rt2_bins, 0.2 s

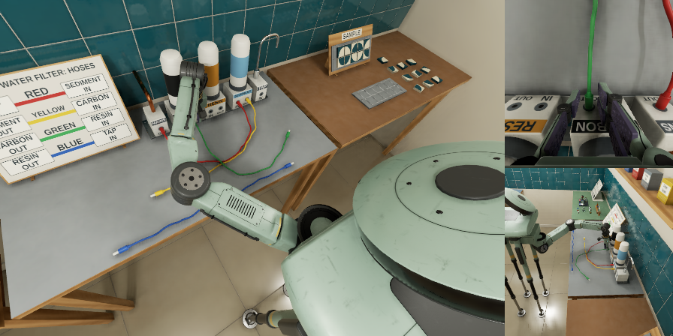R 857 67 909, 17 0 -98, -1 100 0, 30. Base. Camera 195 289 1616, 42 -36 -83, -52 -84 11

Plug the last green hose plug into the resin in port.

0 122 127 134 128 128 128 192 128 128 128
